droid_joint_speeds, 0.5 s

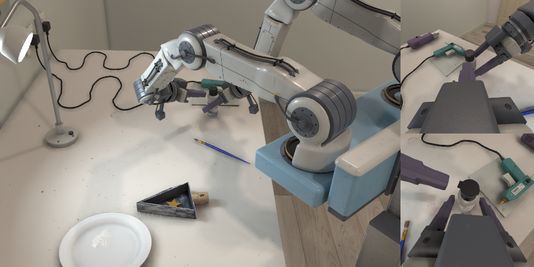R joints -19 63 104 14 -31 -5, 839 -27 41, 70 10 -71, 14 -99 0, 61. L joints 6 79 61 74 72 -138, 843 21 100, 9 -91 -41, -100 -10 0, 0. Torso joints 822. Camera -142 832 824, 64 -52 -57, -63 -78 1

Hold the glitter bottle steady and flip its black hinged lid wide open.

[0.00, 0.01, -0.02, 0.01, 0.01, 0.00, 0.42, -0.01, 0.00, 0.00, 0.01, -0.01, 0.00, 1.00, 0.000]
